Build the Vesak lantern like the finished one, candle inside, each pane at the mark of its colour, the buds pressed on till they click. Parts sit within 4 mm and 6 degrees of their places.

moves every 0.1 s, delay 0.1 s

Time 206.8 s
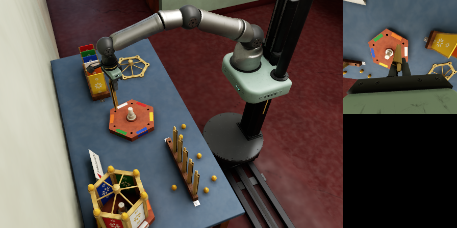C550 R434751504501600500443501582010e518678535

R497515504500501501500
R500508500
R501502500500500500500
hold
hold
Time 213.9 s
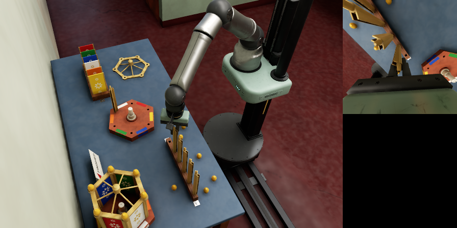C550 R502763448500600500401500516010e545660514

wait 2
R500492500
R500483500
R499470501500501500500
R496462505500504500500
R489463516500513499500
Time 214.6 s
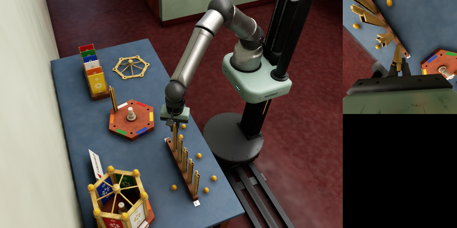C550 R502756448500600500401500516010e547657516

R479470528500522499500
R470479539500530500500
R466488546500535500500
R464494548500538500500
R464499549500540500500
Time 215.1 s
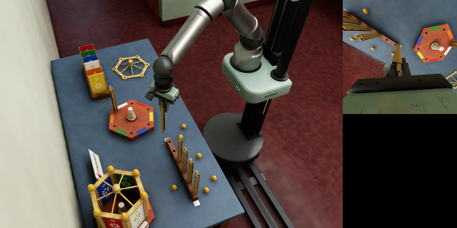C550 R488741468500600499424501564010e548649527

R464501549501542500500
R463504549501542500500
R463507548500541500500
R464509548500540500500
R465512547500537500500
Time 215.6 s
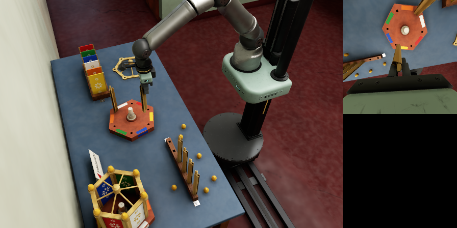C550 R467743495500600500493500600010e542652533

R466516545500534500500
R472520538500527500500
R479523527501519500500
R489520514501510501500
R496515505500503501500
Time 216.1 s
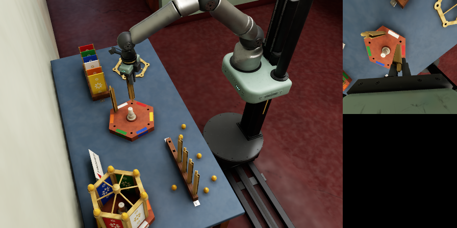C550 R453754515501600500544499590010e533659535

R500508501
hold
hold
hold
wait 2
R501502500
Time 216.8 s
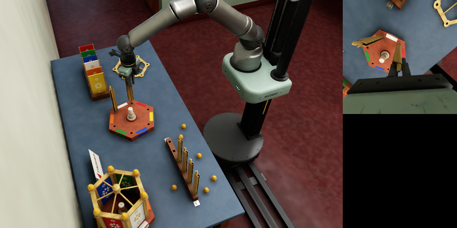C550 R452756516500600500544500590010e532660535

R501504500
R501505499
R501505499
R500504500
R500505500
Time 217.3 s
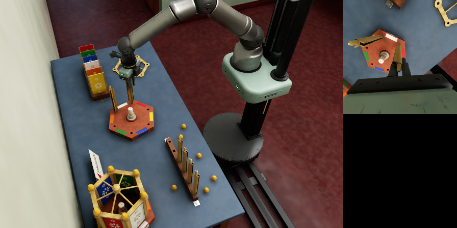C550 R453759516500600500544500590010e532660534

R500505500
R500505500
R500505500
R500505500
R500505500
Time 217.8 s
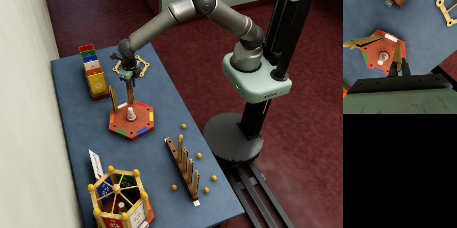C550 R453762516500600500544500590010e531661534

R500505500
R500505500
R500504500
hold
hold
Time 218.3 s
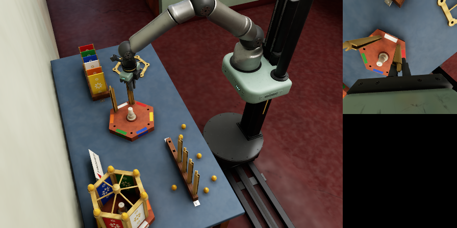C550 R453764516500600500544500590010e530662534

R500500500500500500512
hold
hold
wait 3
R500492500
R500481500
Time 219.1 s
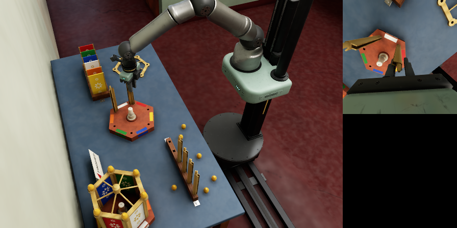C550 R453764516500600500544500590022e530662534

R500465500
R502455498500499500500
R508456491499494500500
R515463482497486500500
R526473468496476501500
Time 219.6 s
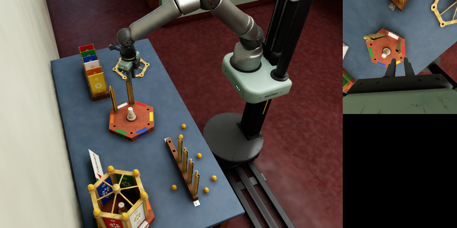C550 R455743513500600498538502592022e538653537

R535481456495468502500
R540488449494463504500
R540493448493460505500
R541496448493458506500
R540500447493457508500
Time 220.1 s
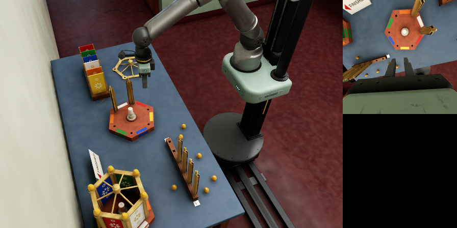C550 R473735490498599488480511597022e549645537

R540502447493457509500
R540503448493458510500
R539505448494461511500
R539507449495465511500
R534509454495471509500
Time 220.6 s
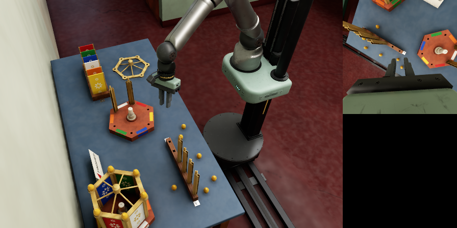C550 R497737458495596472411508544022e555643534

R528509462496477508500
R520508475498486505500
R512507486499495502500
R504504494
hold
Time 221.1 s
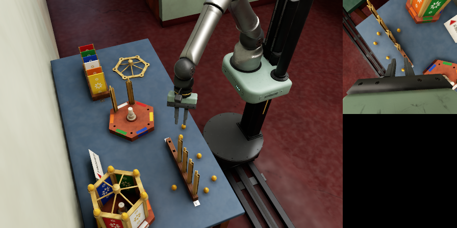C550 R509741442495594466401500516022e555644530

hold
hold
hold
R500507497
R499516494
R498527490
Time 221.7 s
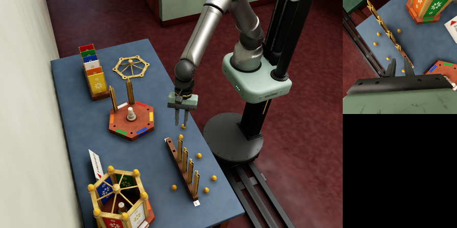C550 R508742442494594466401500516022e554645529

R498535487
R498535487
R498528490
R499519493
R500513496
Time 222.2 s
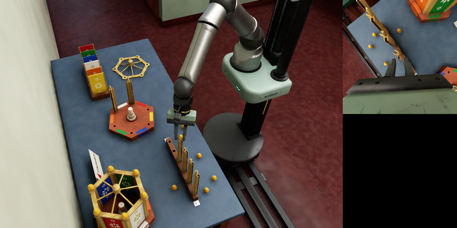C550 R507759436495594466401500516022e548653521

R500506498
hold
hold
R500500500500500500478
hold
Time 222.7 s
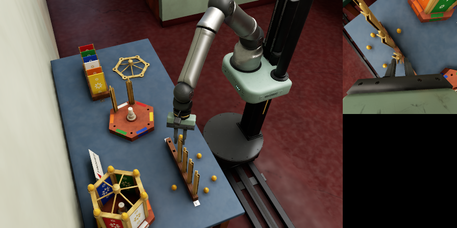C550 R507762434494594466401500516018e547655519

hold
hold
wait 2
R500491500
R500479501
R499463502
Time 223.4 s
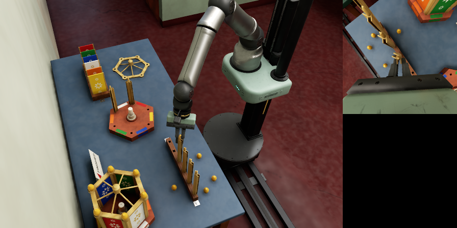C550 R507760434494594466401500516010e547655519

R495453503500499500500
R484457512500498500500
R472470522500497500500
R459484530500496499500
R450494534500496499500
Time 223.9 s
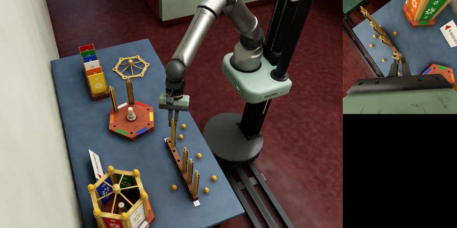C550 R495739444496594466401500512010e548649530

R445502536500496500500
R445506536500495501500
R445508535500495500500
R444509534500495500500
R444510533500495500500
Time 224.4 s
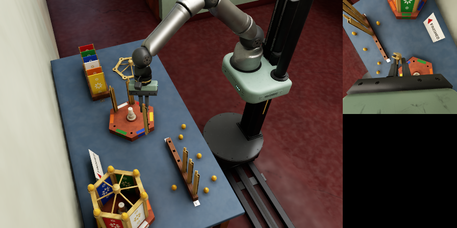C550 R465742464500594466400501502010e531659539

R444510533500496501500
R444512532500496501500
R446513531500496500500
R454516526500497500500
R465518520500498501500
